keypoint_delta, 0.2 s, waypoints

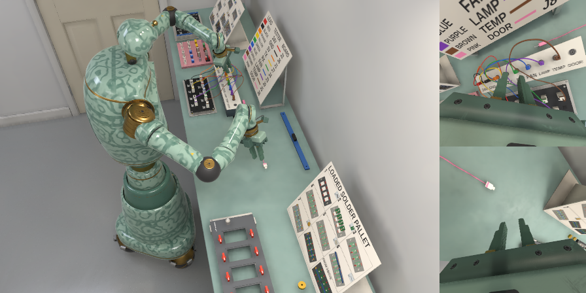R 97 1299 1154, 24 94 -23, 77 -33 -54, 26. L -18 1277 1739, 26 94 24, -40 33 -86, 22. Base. Camera 1448, -4 73 68, 100 5 0

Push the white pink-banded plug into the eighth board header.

R514525538482495467491496481 L500500500 B500500500
